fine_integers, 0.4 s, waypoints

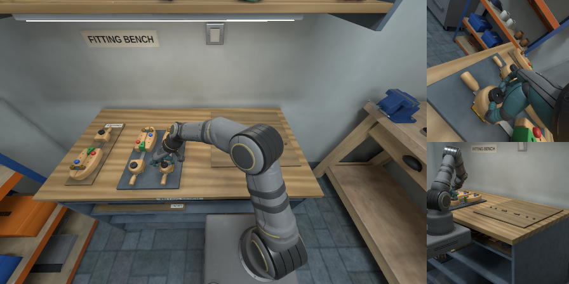R 368 380 54, 0 0 -100, -14 99 0, 22, tips 13 16 91, 14 64 92, 5 36 62. Base. Head 0 49. Camera 17 159 625, 65 0 -76, 0 -100 0
36825,38010,5395,-2209,31301,-51,2178,1341,1561,9057,1365,6352,9162,516,3646,6204,0,0,0,10,8621

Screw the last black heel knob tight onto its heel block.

36723,37957,5407,-15474,27315,-36,2166,1295,1455,9111,1311,6312,9103,517,3626,6194,1,10,-1,-64,8596
